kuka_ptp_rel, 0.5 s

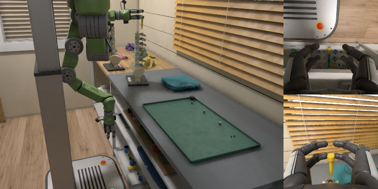R joints -74 38 49 26 56 103 -55, 486 293 1207, 97 -22 6, -22 -98 1, 10, tips 18 -13 130, 18 13 131, -18 15 131, -18 -15 131. L joints -4 -18 -12 86 162 66 76, 208 190 433, 0 0 -100, 0 100 0, 59, tips 18 38 146, 18 -38 147, -18 -38 146, -18 38 147. Torso joints 623. Base. Camera -92 -1198 1320, 33 86 -39, 94 -35 2

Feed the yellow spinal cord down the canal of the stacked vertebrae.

R: PTP_REL {A1 -0.47, A2 0.02, A3 -0.99, A4 -0.23, A5 -0.32, A6 0.05, A7 1.29}
R: GRIP(10.6)
R: SET_middle({middle_x 0.0, middle_y -1.1, middle_z -1.0})
R: SET_ring({ring_x 0.0, ring_y 1.0, ring_z -0.9})
L: GRIP(59.5)
